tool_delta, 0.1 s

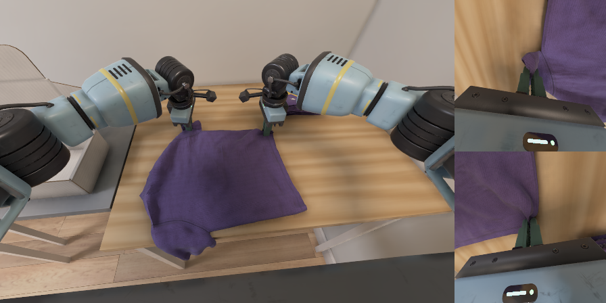R 133 436 429, 0 100 0, -11 0 99, 4. L -132 432 450, -2 98 20, -9 19 -98, 6. Base. Head -5 52. Camera 459, 0 79 62, 100 0 0

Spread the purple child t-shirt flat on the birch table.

R497507500500500500497 L495489501503500500501 B500500500
